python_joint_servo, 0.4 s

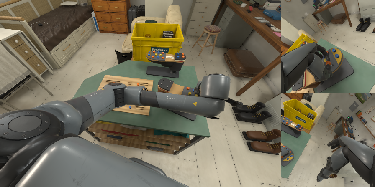R joints 61 91 -13 111 92 -99 38, 506 -336 1281, 0 0 -100, 100 0 0, 96, tips 17 -13 122, 29 106 123, 6 107 125, -18 107 121. L joints 55 12 -64 102 20 -96 75, 511 -136 918, 0 1 -100, -99 13 0, 3, tips 17 -31 108, 25 -57 109, 6 -45 66, -13 -42 59. Torso joints 620. Base. Head 21 53. Camera 120 26 1367, 57 22 -79, 36 -93 0
right.servo_j([1.065, 1.585, -0.221, 1.945, 1.606, -1.734, 0.669])
right.gripper.move(0.096)
right.move_thumb(0.017, -0.013, 0.122)
right.move_index(0.029, 0.106, 0.123)
right.move_middle(0.006, 0.107, 0.125)
right.move_ring(-0.018, 0.107, 0.121)
left.servo_j([0.967, 0.218, -1.115, 1.779, 0.354, -1.684, 1.305])
left.gripper.move(0.003)
left.move_thumb(0.017, -0.031, 0.108)
left.move_index(0.025, -0.057, 0.109)
left.move_middle(0.006, -0.045, 0.066)
left.move_ring(-0.013, -0.042, 0.059)
torso.move(0.620)
base.move(0.000, 0.000, 0.000)
head.move(0.369, 0.918)

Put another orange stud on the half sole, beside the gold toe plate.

right.servo_j([1.061, 1.587, -0.220, 1.946, 1.607, -1.731, 0.669])
left.servo_j([0.977, 0.235, -1.140, 1.773, 0.368, -1.650, 1.331])
left.gripper.move(0.000)
left.move_thumb(0.018, -0.033, 0.107)
left.move_index(0.025, -0.054, 0.107)
left.move_middle(0.006, -0.044, 0.066)
left.move_ring(-0.013, -0.041, 0.059)
base.move(0.000, 0.000, 0.001)
